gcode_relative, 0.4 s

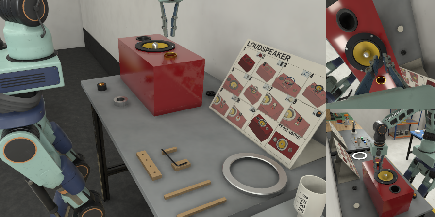R 565 115 261, 1 0 -100, 98 -18 1, 17. Base. Camera 16 -979 549, 38 80 -47, 90 -43 0

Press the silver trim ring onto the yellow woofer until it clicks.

G91 G1 X-0.6 Y-30.7 Z-17.3 A0.0 B0.3 C21.4 S17.3
